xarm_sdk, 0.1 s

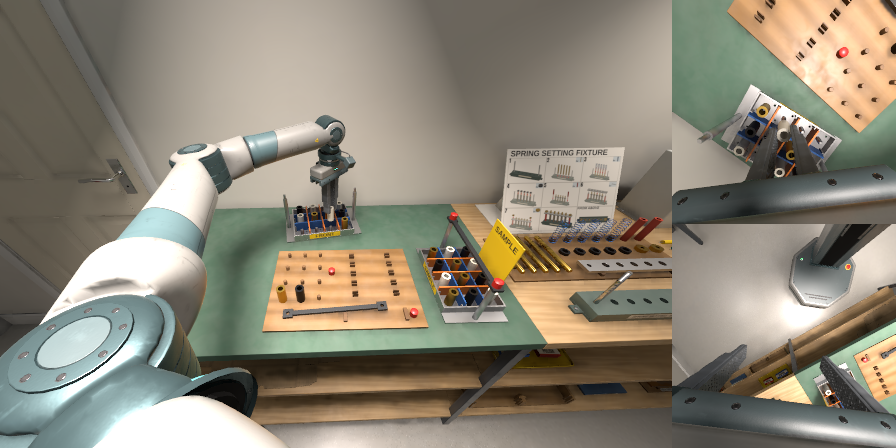R 444 -275 329, 0 0 -100, 0 100 0, 128. L 660 480 115, 0 0 -100, -100 4 0, 23. Base. Head 37 39. Camera 124 52 600, 62 47 -63, 60 -80 0
right.set_servo_cartesian([443.8, -275.0, 329.4, 180.0, -0.1, 180.0])
right.set_gripper_position(850)
left.set_servo_cartesian([660.1, 479.9, 115.2, 179.7, 0.2, -92.4])
left.set_gripper_position(151)
base.move(0.0, 0.0, 0.0)
head.move(36.9, 38.9)

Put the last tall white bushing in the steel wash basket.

right.set_servo_cartesian([443.7, -275.2, 329.2, 180.0, -0.1, 180.0])
left.set_servo_cartesian([660.4, 479.7, 96.0, 179.7, 0.2, -92.3])
left.set_gripper_position(85)
